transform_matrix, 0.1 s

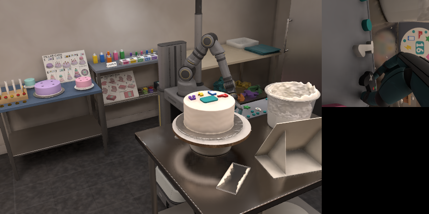R 427 122 16, 17 -52 -84, 95 31 0, 17, tips 12 18 104, 13 60 105, 5 37 61. Base. Camera 1787 -978 895, -83 37 -42, 43 90 -4
matrix: -0.256 0.952 0.170 0.427 0.798 0.307 -0.519 0.122 -0.546 0.003 -0.838 0.016; gripper: 0.017; thumb: 0.012 0.018 0.104; index: 0.013 0.060 0.105; middle: 0.005 0.037 0.061
base: 0.000 0.000 0.000

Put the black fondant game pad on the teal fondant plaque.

matrix: -0.256 0.952 0.170 0.427 0.798 0.308 -0.519 0.122 -0.546 0.002 -0.838 0.016; gripper: 0.002; thumb: 0.013 0.022 0.104; index: 0.014 0.056 0.105; middle: 0.005 0.037 0.058
